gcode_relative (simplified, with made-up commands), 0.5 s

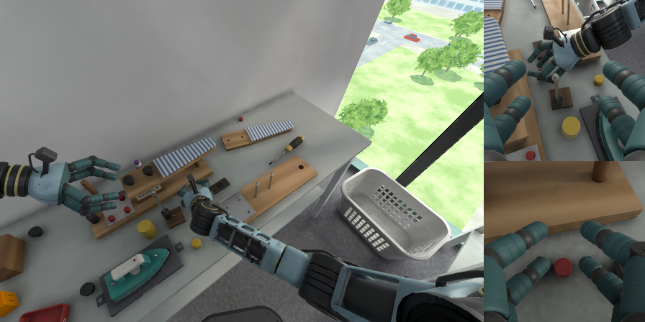R 539 99 831, 78 23 -58, 29 -96 1, 27, tips 19 -22 131, 19 22 131, -19 22 131, -19 -22 131. L 433 249 1055, 15 -83 -53, -98 -17 0, 64, tips 19 40 131, 19 -40 131, -19 -40 131, -19 41 131. Base. Head -8 51. Camera 129 -9 1469, 62 -9 -78, -15 -99 0

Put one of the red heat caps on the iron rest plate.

T1 G91 G1 X-0.7 Y-0.3 Z-3.0 A0.0 B0.0 C0.0 S7.9
T1 M100 (thumb) 0.0 8.6 0.0
T1 M100 (index) 0.0 -7.3 0.0
T1 M100 (middle) 0.0 -7.2 0.0
T1 M100 (ring) 0.0 6.4 0.2
T2 G91 G1 X-0.3 Y0.0 Z0.1 A0.0 B0.0 C0.0 S64.8
